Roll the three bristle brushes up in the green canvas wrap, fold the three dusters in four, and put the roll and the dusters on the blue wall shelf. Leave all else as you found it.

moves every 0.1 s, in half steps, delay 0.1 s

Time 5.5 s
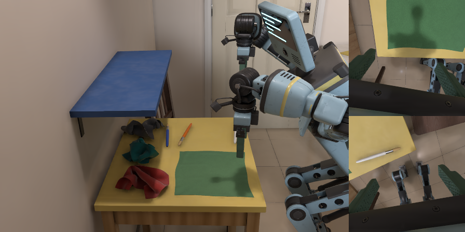C525 R569619603501600501528499596110e599591668 L546637486501600501528499596110e609596444

hold
B500502501
B501507505
B503513511
B504520516
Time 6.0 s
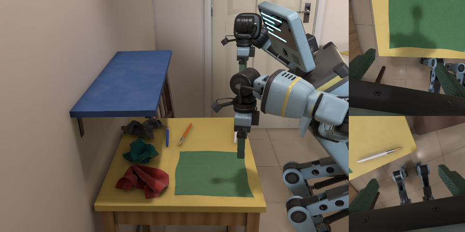C525 R568619601501600500527499596110e598591666 L546636483501600500527499596110e609596442

B504526520
B505530523
B506533526
B506534527
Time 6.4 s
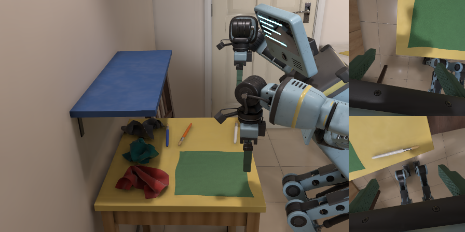C525 R561619584501600501521499598110e588592653 L546637465501600501521499598110e612596430

B506534527
B505534527
B505531525
B504527522
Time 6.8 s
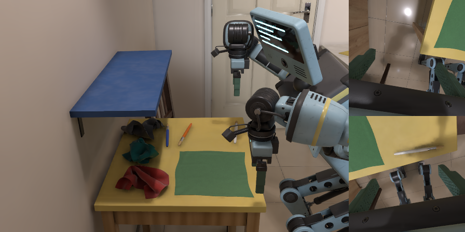C525 R554619561501600501513499599110e575591632 L549637442501600501513499599110e617596412

B504522517
B503516513
B502510508
hold
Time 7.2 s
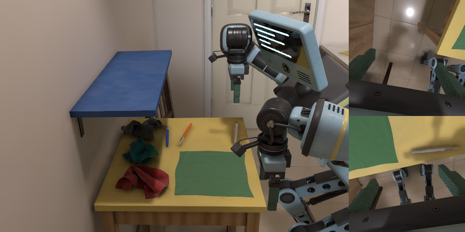C525 R550619547501600501508499600110e567591616 L551637427501600501508499600110e622596399

hold
hold
hold
hold
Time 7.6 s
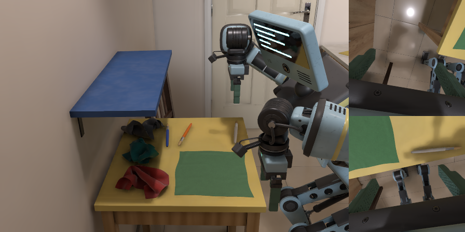C525 R550619547501600501508499600110e567591616 L551637428501600501508499600110e622596399

hold
hold
R502502506500506500500
R502506510500512500494
R505508516500520500500
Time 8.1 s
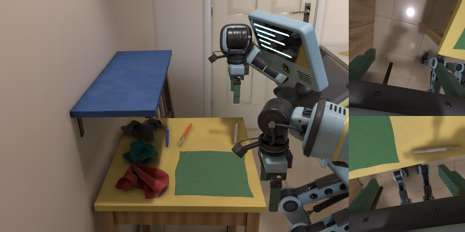C525 R550620547501600501511499599110e567592618 L551637427501600501508499600110e622596399

R507512522500526500493
R507514526500530500500
R507518526500532500495
R507520526500534500500
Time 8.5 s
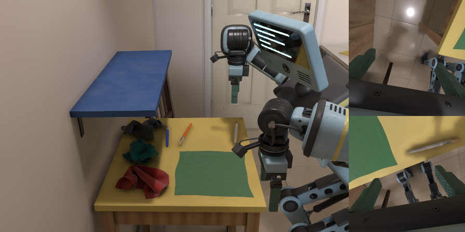C525 R552623552501600501530499595094e569592623 L551637427501600501508499600110e622596399

R507522526500534500495e515500533
R507524526500534500500
R509526524500534500495
R507528524498534500500e503516528
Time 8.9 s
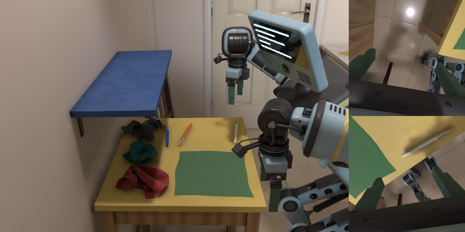C525 R553627557501600501550499586089e571592629 L551637427501600501508499600110e622596399

R505528524500536500495e497526528
R505530522500534500500
R505532520500534500496
R507532520500534500500
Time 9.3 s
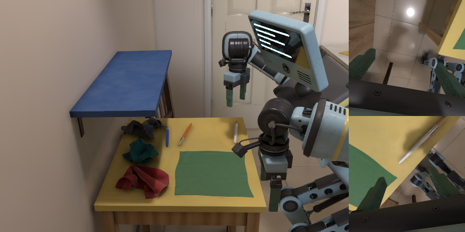C525 R555634562500600500573499568075e572597636 L551637427501600501508499600110e622596399

R507532520500534500495e505518526
R505534520500534500500e503520524
R503534518500534500495
R503534518500534500500e503522522
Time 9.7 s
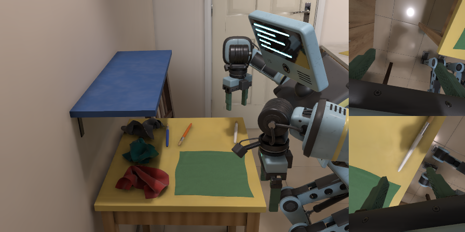C525 R556641567500600500588500547065e573600641 L551637427501600501508499600110e622595399

R505536518498534500495e499534522
R503538518498534500500e501530520
R503538516500534500495
R505540514500534500500
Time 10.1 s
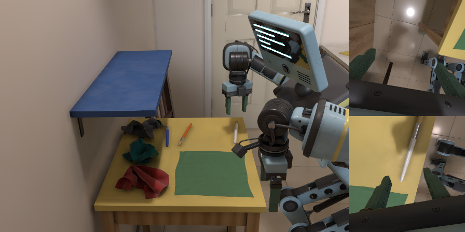C525 R557649570500600500597500524055e573606645 L551637427501600501508499600110e622596399

R504542512500534500495
R503546514500534500500
R502548512500534500496
R500544510500530500500
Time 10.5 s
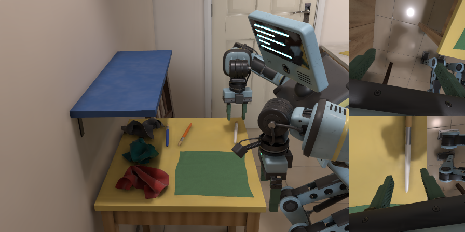C525 R558659573500600500600500498046e574610649 L551637427501600501508499600110e622596399

R500538508500526500500
R500528506500518500500
R500520504500512500500
R500510502500506500500
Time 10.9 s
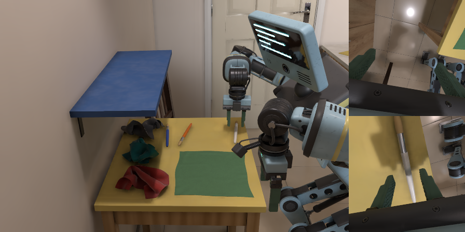C525 R558666575500600500598500481046e574613650 L551637427501600501508499600110e622596399

hold
hold
R500500500500500500497
R500504500e502494500
R500508500500500500496
